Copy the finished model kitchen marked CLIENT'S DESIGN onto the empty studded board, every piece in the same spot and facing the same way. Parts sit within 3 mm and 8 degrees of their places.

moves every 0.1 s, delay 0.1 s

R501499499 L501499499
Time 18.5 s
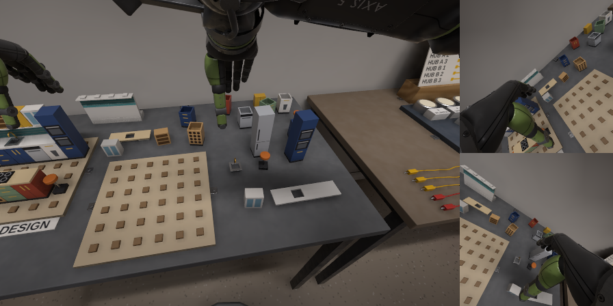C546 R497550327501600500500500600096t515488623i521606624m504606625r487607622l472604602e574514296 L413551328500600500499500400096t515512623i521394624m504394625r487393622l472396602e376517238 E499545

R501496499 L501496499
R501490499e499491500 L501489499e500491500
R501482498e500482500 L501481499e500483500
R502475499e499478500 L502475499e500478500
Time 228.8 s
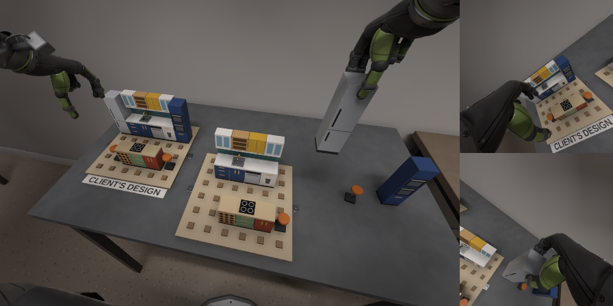C548 R558547331501600500521500598044t515516624i524574625m506574626r490543556l478542551e612516259 L413571356500600500478500403075t515498624i524408625m506408625r490460566l479460559e373550269 E512547

R452515494
R452515497500501501500
R452514499
R451512500
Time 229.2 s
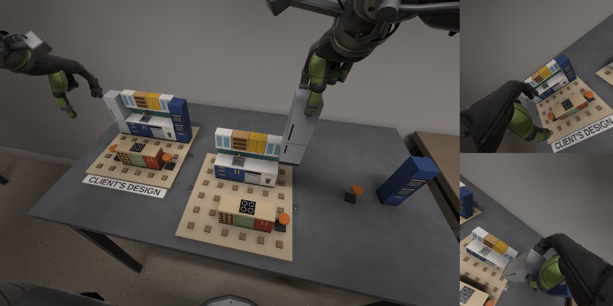C548 R536555330500600500522500598044t515516624i524574625m506574626r490543556l478542551e600512269 L413570356500600500478500403075t515498624i524408625m506408625r490460566l479460559e373550269 E512547

R451510502500501500500
R451509504
R451510506
R452510508
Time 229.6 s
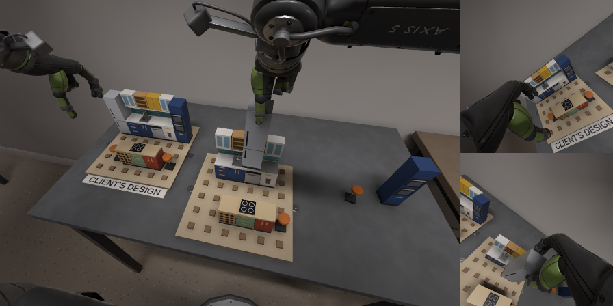C548 R514561331500600500523500597044t515516624i524574625m506574626r490543556l478542551e582511279 L413570356500600500478500403075t515498624i524408625m506408625r490460566l479460559e373550269 E512547

R453509510
R453510511e452516516
R456514514e453521515
R460519519e455523511
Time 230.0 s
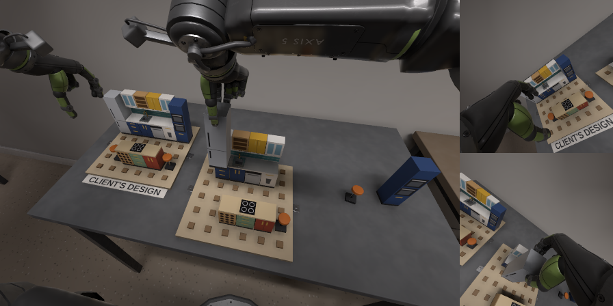C548 R492566336500600500523500597044t515516624i524574625m506574626r490543556l478542551e562515287 L413570356500600500478500403075t515498624i524408625m506408625r490460566l479460559e374550269 E512547

R470525525501500501500e463530511
R484531530e474537512
R498536530e487539511
R509540524e498542511
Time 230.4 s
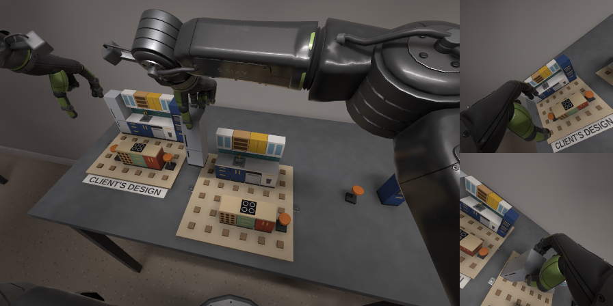C548 R479578347500600500523501597044t515516624i524574625m506574626r490543556l478542551e546528292 L413571356500600501478500403075t515498624i524408625m506408625r490460566l479460559e374550269 E512547

R512538514e505536508
R510530506e504525505
R506517501
R503506499
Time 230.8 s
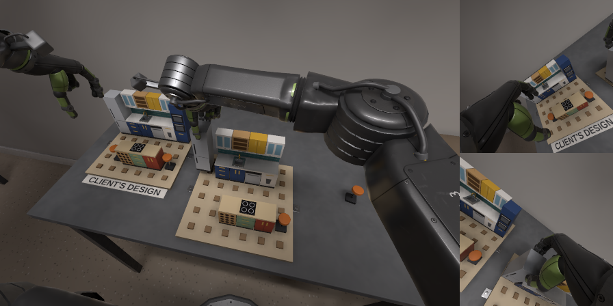C548 R481594354499600500523500597044t515516624i524574625m506574626r490543556l478542551e547542296 L413570356500600500478500403075t515498624i524408625m506408625r490460566l479460559e374550268 E512547

hold
hold
hold
hold
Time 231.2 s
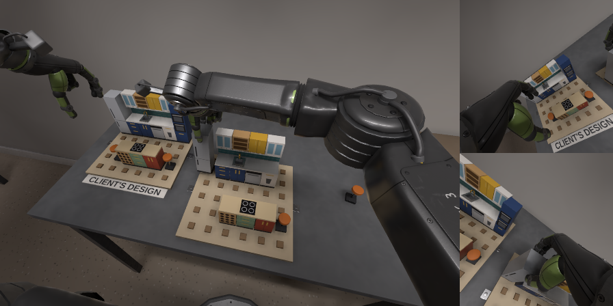C548 R482596355499600500523500597044t515516624i524574625m506574626r490543556l478542551e548544296 L413570356500600500478500403075t515498624i524408625m506408625r490460566l479460559e374550269 E512547

R502498498
R503498498 L502498498
hold
hold
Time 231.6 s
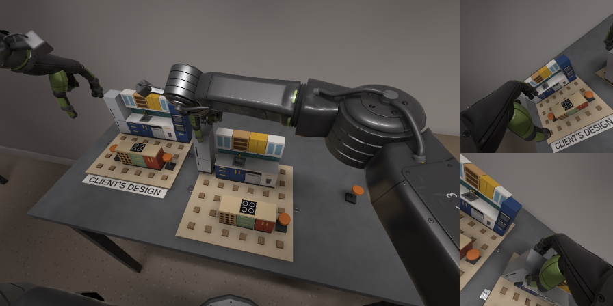C548 R482596355499600500523500597044t515516624i524574625m506574626r490543556l478542551e548543296 L413570356500600500478500403075t515498624i524408625m506408625r490460566l479460559e374550269 E512547

hold
R502498498
R503499498499500499500
R505500497
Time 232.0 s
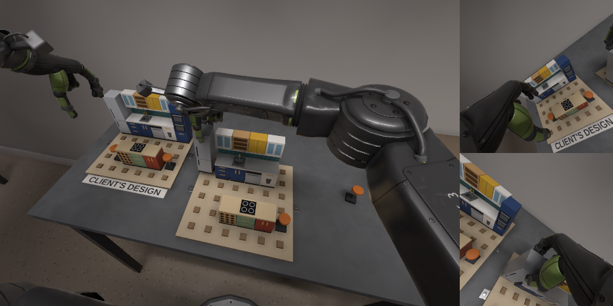C548 R483596355499600500523500597044t515516624i524574625m506574626r490543556l478542551e549543296 L414570356500600500478500403075t515498624i524408625m506408625r490460566l479460559e374550269 E512547

R505500496499499499500
R505501497
R503502498e498506501
R502503498e499510501
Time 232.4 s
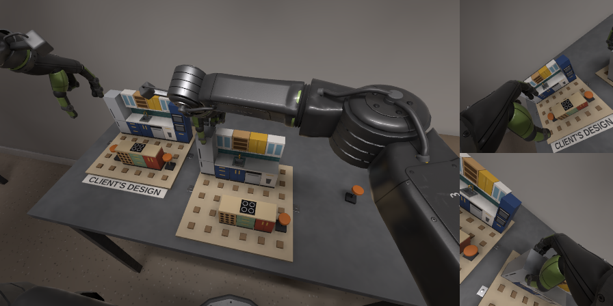C548 R484597354501600499522501598044t515516624i524574625m506574626r490543556l478542551e550544296 L414570356500600500478500403075t515498624i524408625m506408625r490460566l479460559e374550269 E512547

R501503499e497511501
R501504499e496509501
R501503498
R501502498
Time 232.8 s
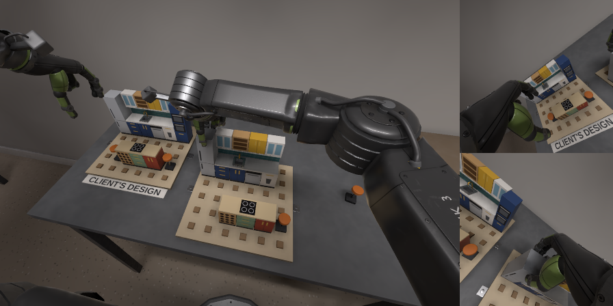C548 R484600354501600499522501598044t515516624i524574625m506574626r490543556l478542551e550548297 L413570356500600500478500403075t515498624i524408625m506408625r490460566l479460559e374550269 E512547

hold
hold
Rt500521496i499491499m500488496 L501499499
hold
Rt500511498i499495499m500494498
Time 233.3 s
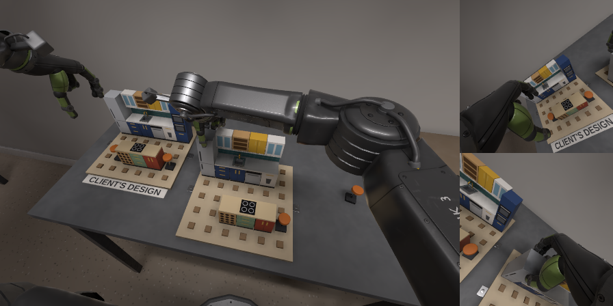C548 R484600354501600499522501598044t515516624i524574626m506574625r490543556l478542551e550548297 L413571356500600500478500403075t515498624i524408625m506408625r490460566l479460559e374550269 E512547

Rt501500500i500500499m499500500
R501499499t500498500i500502500m500502500
Rt500496500i500504500m500504500
Rt500494500i500509500m500509500r500499502l500499501
Ri500507500m500508500r500498506l501498505
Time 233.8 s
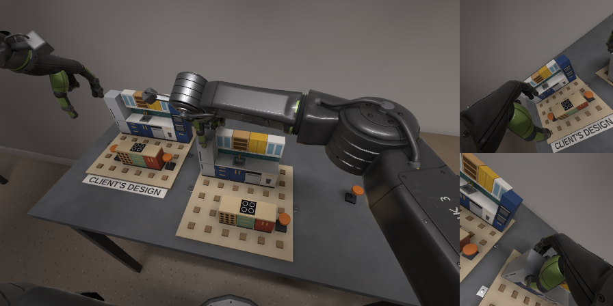C548 R484600354501600499522501598049t515512624i524576625m506576625r490543556l478542551e550548297 L413571356500600500478500403075t515498624i524408625m506408625r490460566l479460559e374550269 E512547

Rt500499500m500505500r500499504l500499504
R501498498r500499503l501498504
R501491498i500501500r500499505l500499504
R501479498l501499504
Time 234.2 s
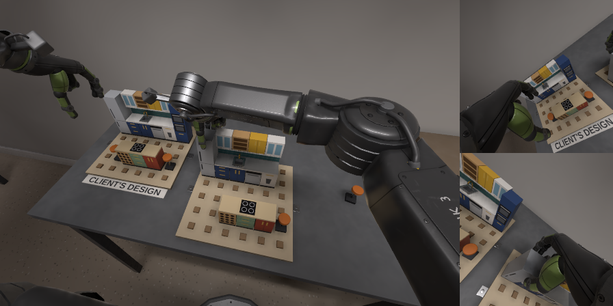C548 R484600354501600499522501598059t515509624i524583625m506583625r490541560l478540555e550548297 L413571356500600500478500403075t515498624i524408625m506408625r490460566l479460559e374550269 E512547

R506468497r500500504
R514460495l500500502
R526464492500501500500l500500501
R540478490500502500500
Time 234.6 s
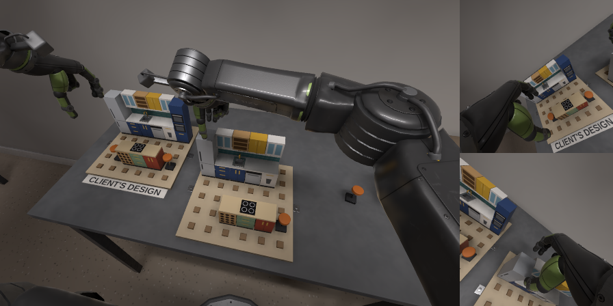C548 R487588353501600499522501598059t515510624i524583625m506583625r490540565l479539559e553541296 L414571356500600500478500403075t515498624i524408625m506408625r490460566l479460559e374550269 E512547

R549493488500502500500
R552502487500503500500e548505494
R552507487500503500500
R551507487500503500500
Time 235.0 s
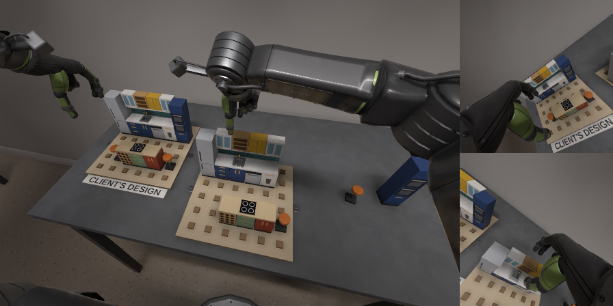C548 R507583349501600499526500597059t515510624i524584625m506583625r490540566l479539559e572539294 L414570356500600500478500403075t515498624i524408625m506408625r490460566l479460559e374550269 E512547

R551507487500504500500
R551507487499504500500
R552507487499504500500
R552507487500504499500
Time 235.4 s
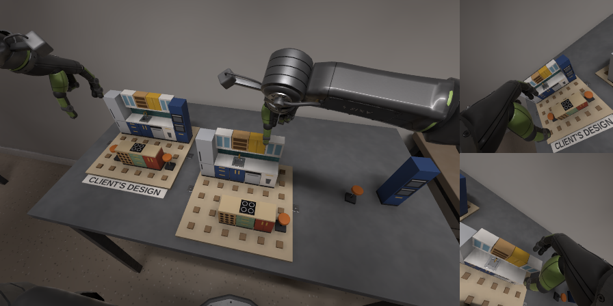C548 R529587343500600500531500595059t515510624i524584625m506583625r490540566l479539559e593541287 L413571356500600500478500403075t515498624i524408625m506408625r490460566l479460559e373550269 E512547

R551507487500504499500
R551507487500504500500
R552507487500503500500
R552507487500503500500
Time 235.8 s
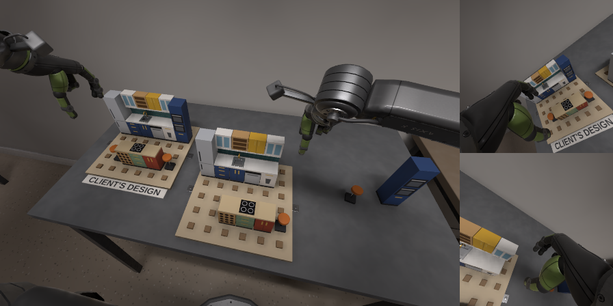C548 R551590338500600500537500593059t515510624i524584625m506583625r490540566l479539559e610544275 L413571356500600500478500403075t515498624i524408625m506408625r490460566l479460559e373550269 E512547

R552506487500504500500
R551506487500504500500
R551508487500503500500
R551510487500502500500
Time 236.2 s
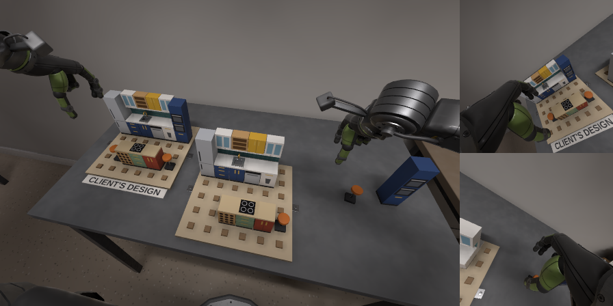C548 R574593333500600500541500591059t515510624i524584625m506583625r490540566l479539559e623548258 L413571356500600500478500403075t515498624i524408625m506408625r490460566l479460559e373550269 E512547

R546517488500502500500
R539528490501502500500
R528539493
R515545496500501499500
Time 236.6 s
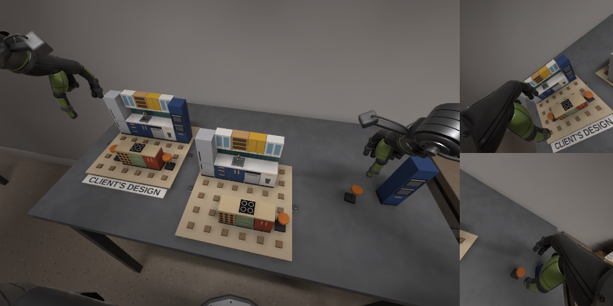C548 R594602328500600500544500590059t515510624i524584625m506583625r490540566l479539559e630552243 L413570356500600500478500403075t515498624i524408625m506408625r490460566l479460559e373550269 E512547

R506543498
R502533499
R500520499
hold
